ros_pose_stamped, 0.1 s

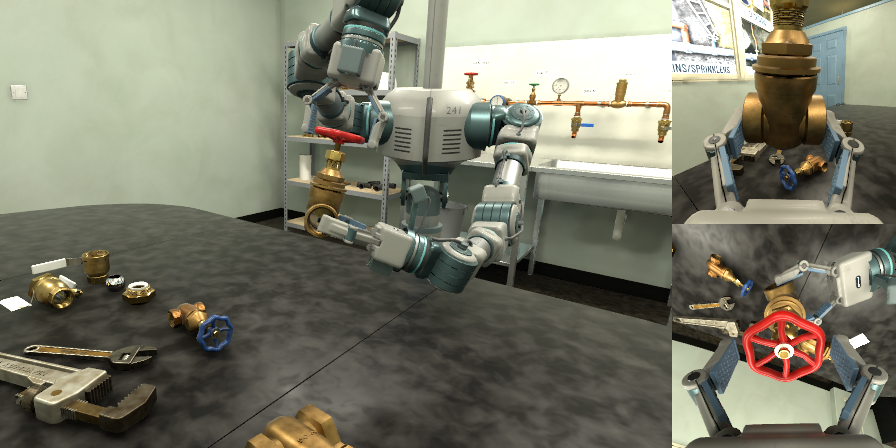R 656 -115 351, 14 -18 -97, 4 98 -18, 92. L 672 -130 227, 23 -91 34, -96 -28 -9, 71. Base. Camera 1324 38 396, -94 -22 -25, -23 97 3
right_pose: {position: {x: 0.6560, y: -0.1151, z: 0.3507}, orientation: {x: 0.014, y: 0.993, z: -0.092, w: 0.073}}
right_gripper: {position: 0.0919}
left_pose: {position: {x: 0.6719, y: -0.1300, z: 0.2273}, orientation: {x: 0.435, y: -0.375, z: 0.670, w: 0.470}}
left_gripper: {position: 0.0707}
base: {forward: 0.0000, left: 0.0000, turn_left: 0.000}

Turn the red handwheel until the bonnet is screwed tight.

right_pose: {position: {x: 0.6547, y: -0.1144, z: 0.3513}, orientation: {x: -0.216, y: 0.970, z: -0.103, w: 0.050}}
left_pose: {position: {x: 0.6713, y: -0.1302, z: 0.2297}, orientation: {x: 0.434, y: -0.374, z: 0.671, w: 0.471}}
left_gripper: {position: 0.0610}
base: {forward: 0.0001, left: -0.0001, turn_left: 0.000}
